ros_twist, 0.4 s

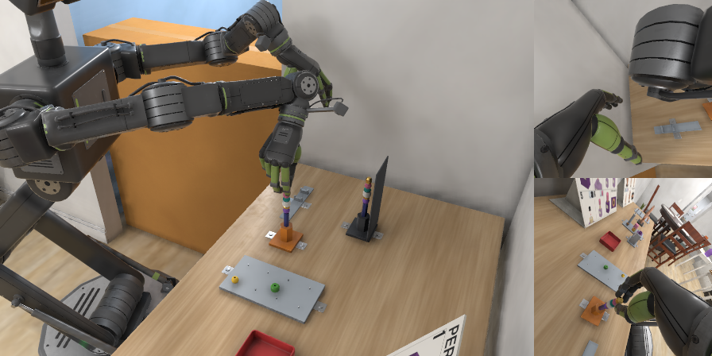R 581 -109 937, 1 -1 -100, -32 -95 1, 8, tips 14 35 124, 24 60 126, 6 57 125, -10 43 56, -22 42 51. L 597 108 1046, 0 0 -100, -100 0 0, 96, tips 15 12 123, 21 -106 124, 4 -106 125, -13 -107 122, -28 -104 102. Base. Camera 660 -936 1515, -12 82 -56, 99 14 -1

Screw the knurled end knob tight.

right_twist: {linear: {x: 0.000, y: 0.000, z: 0.000}, angular: {x: 0.00, y: 0.00, z: 0.00}}
right_gripper: {position: 0.019}
right_thumb: {thumb_x: 0.002, thumb_y: -0.010, thumb_z: -0.002}
right_index: {index_x: -0.002, index_y: 0.008, index_z: -0.002}
right_middle: {middle_x: 0.000, middle_y: 0.014, middle_z: 0.000}
right_ring: {ring_x: 0.001, ring_y: -0.005, ring_z: 0.013}
right_little: {little_x: 0.002, little_y: -0.005, little_z: 0.013}
left_twist: {linear: {x: 0.000, y: 0.000, z: 0.000}, angular: {x: 0.00, y: 0.00, z: 0.00}}
left_gripper: {position: 0.096}
left_thumb: {thumb_x: 0.000, thumb_y: 0.000, thumb_z: 0.000}
left_index: {index_x: 0.000, index_y: 0.000, index_z: 0.000}
left_middle: {middle_x: 0.000, middle_y: 0.000, middle_z: 0.000}
left_ring: {ring_x: 0.000, ring_y: 0.000, ring_z: 0.000}
left_little: {little_x: 0.000, little_y: 0.000, little_z: 0.000}
cmd_vel: {linear: {x: 0.000, y: 0.000}, angular: {z: 0.000}}
